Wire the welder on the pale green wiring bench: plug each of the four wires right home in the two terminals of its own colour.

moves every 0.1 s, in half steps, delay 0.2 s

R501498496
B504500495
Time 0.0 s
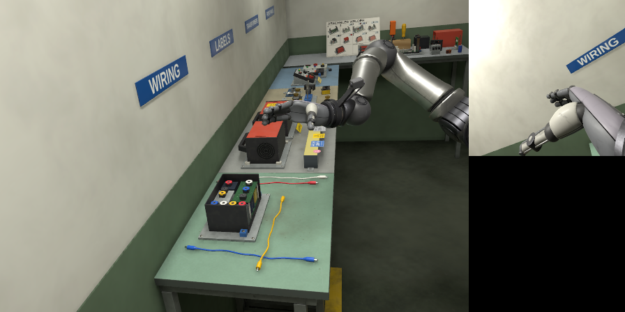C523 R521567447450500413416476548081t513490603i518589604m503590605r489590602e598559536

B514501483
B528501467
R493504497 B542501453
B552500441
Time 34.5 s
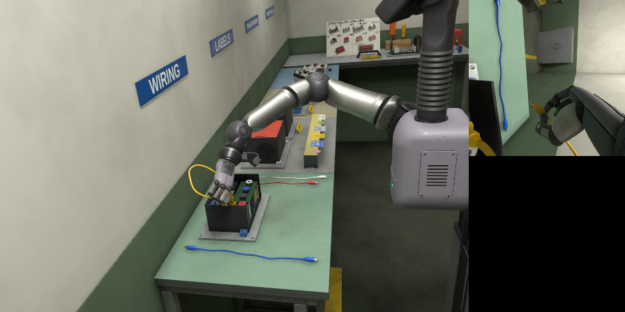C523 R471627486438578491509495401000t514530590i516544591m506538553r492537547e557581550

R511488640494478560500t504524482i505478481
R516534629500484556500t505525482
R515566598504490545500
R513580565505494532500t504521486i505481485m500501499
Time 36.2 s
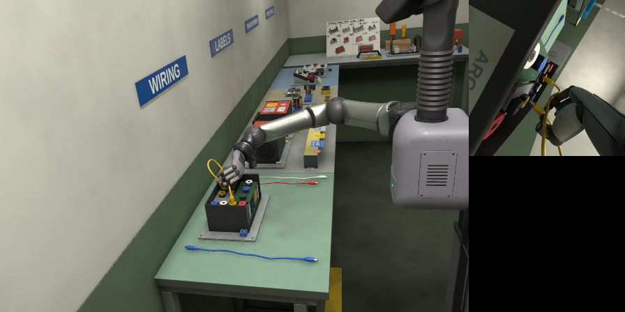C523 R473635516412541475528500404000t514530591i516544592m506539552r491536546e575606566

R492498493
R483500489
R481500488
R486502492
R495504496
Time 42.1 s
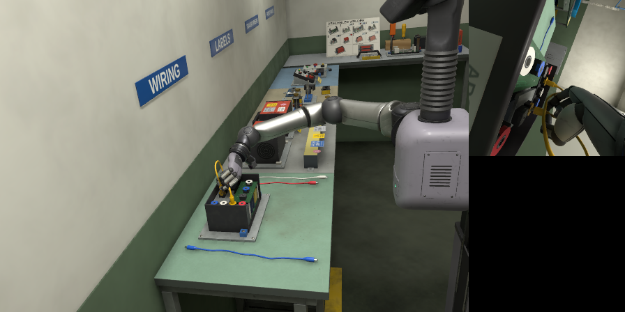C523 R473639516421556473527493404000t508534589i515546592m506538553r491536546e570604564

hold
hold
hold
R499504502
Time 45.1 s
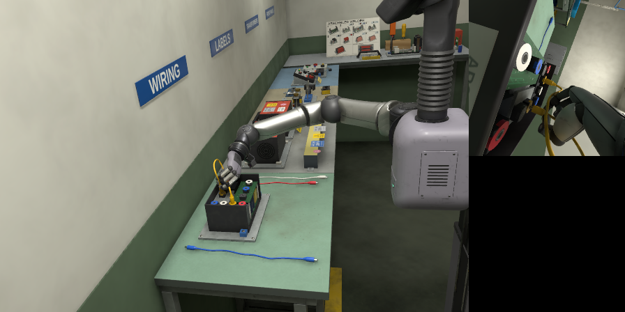C523 R472638517421556473528493404000t511531589i516548591m506536558r491535550e570603564

R500494494504500491500t503495501i499506500m500500502
R501488492505498487500t500499500i499504500m500500503
R502486494505498483500r500500501
R502486494507500483500
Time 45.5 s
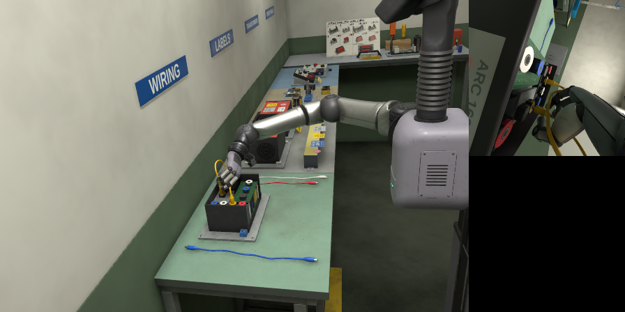C523 R473639517424559474528493404010t516524590i514556591m506536560r491534555e570602564

R502488494506500485500i500500501
R502490494504500489500i500499500
Rt501506498i501495498m500500499
Rt501513494i502488494m500500497r500500498
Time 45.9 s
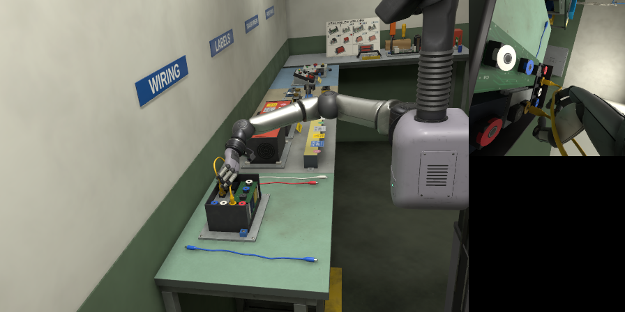C523 R473637516430567475527494404010t514524590i514557592m506537562r492533555e567598562

Rt502518491i503484491
Rt500498501i500500501m500500501r500501500
Rt499489504i498508505r500500502
Rt499486505i498510506
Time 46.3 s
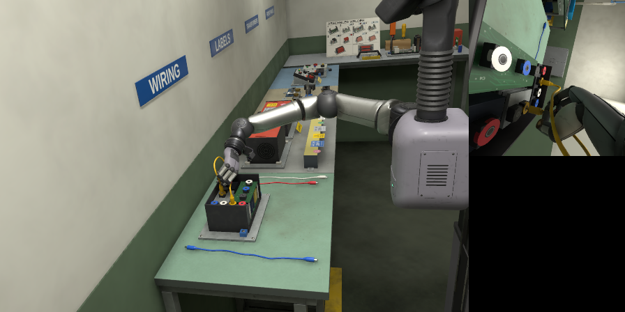C523 R473637517431568476527494404000t515535586i516546586m506537560r492534554e567598562

Rt499488504i499505502r500500501
Rt500495502
R501500498t500501500
hold
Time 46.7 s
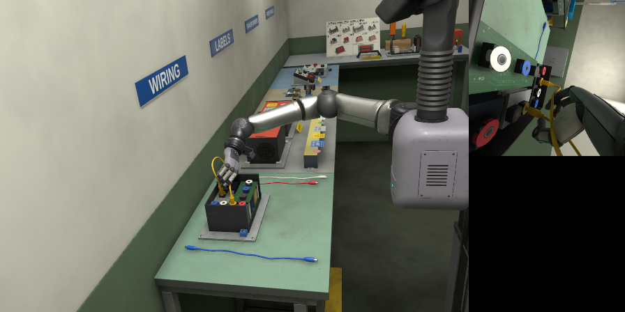C523 R473637516431568476527494404012t514522591i515555592m506537562r492534556e567598562

Rt500503499
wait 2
R499498497t500504500i500495500
R495498496498498499500
hold
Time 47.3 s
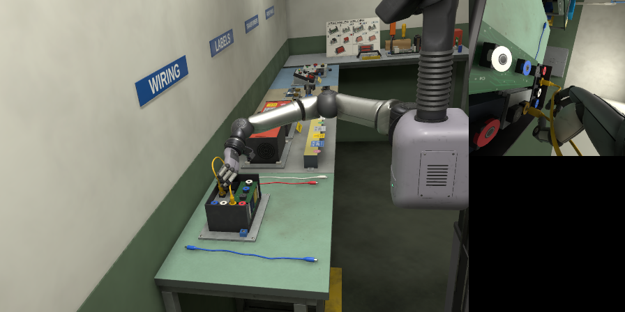C523 R473637516431568476527494404008t514525590i515554591m506537562r492534556e567598562

Rt500502500i500495500
Rt500497500i500495500
hold
Ri501495500
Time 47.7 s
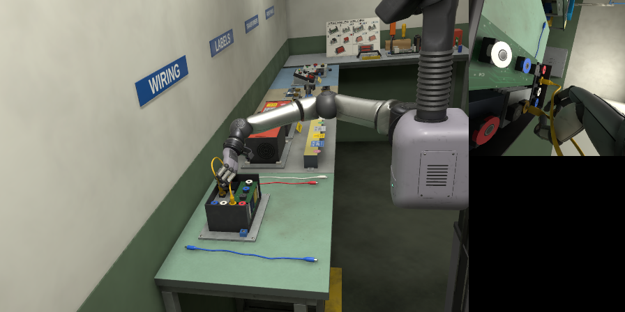C523 R472637516431568474528493404002t514527591i515548592m506537562r492534556e566598561

Ri501495500
Ri501495499
Ri500495498
Rt501506498i501495497m500500499r500500499
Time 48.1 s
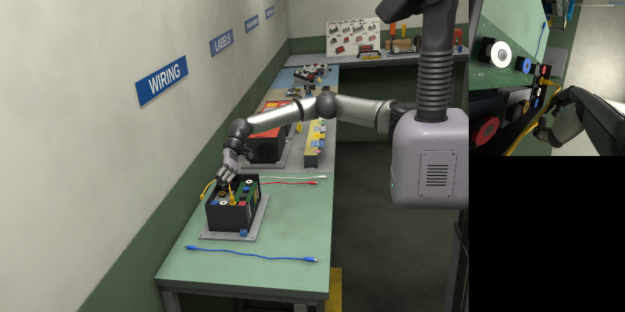C523 R472637516431568474528493404002t514525590i516542592m506537562r492534556e566598561

Rt500503500i500498499m499500500
Rt500504500
Rt500505501r500500501
Rt500506500r500500501
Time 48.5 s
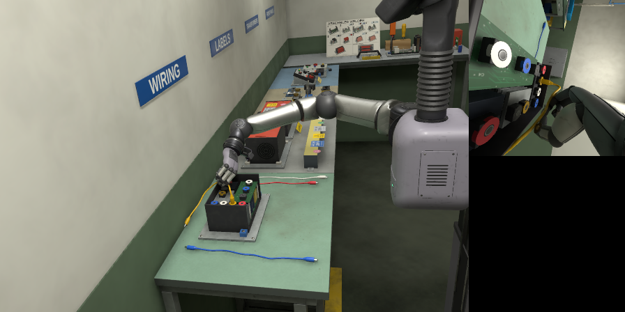C523 R472637516431568474528493404000t514528590i517539590m505537562r492534555e566598561

Rt500506500
Rt500506500
Rt500506499
Rt500506499
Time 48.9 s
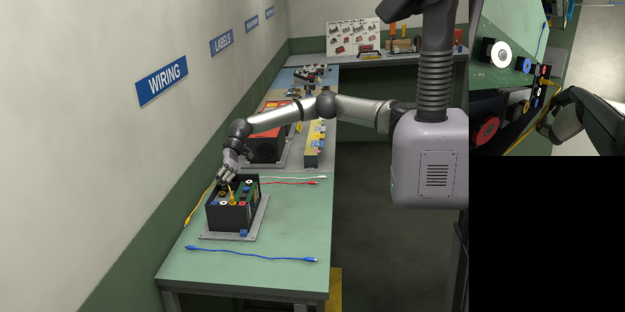C523 R472637516431568474528493404000t514532592i516541591m505537562r492534556e566598561

R501498496t501507499
hold
Rt501507498
Rt502508494i502493495m500500499r500500499
Rt503514490i503488491m500500497r500500497
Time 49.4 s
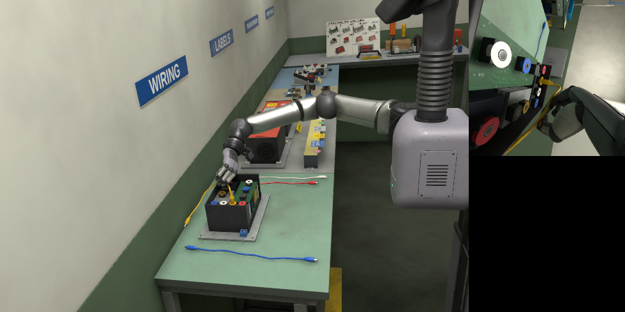C523 R472637516431568474528493404000t514535593i516543592m505537562r492534556e566598561

Rt504518486i504484486
R503500499i504484487m500500497
R504504500t504517488m500500497r500500498
R506506502r500500498
R506508502m500500497r500500498
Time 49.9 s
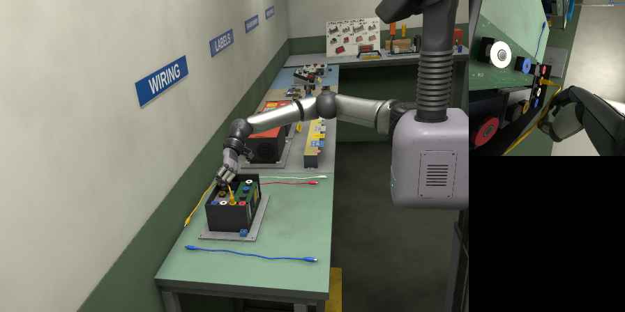C523 R472637516431568474528493404000t514536591i516542592m505537558r492534553e566598561

R506510502r500500498
R504512501m500500498r500500498
R502512501m500500498r500500498
R499510502m500500498r500501498
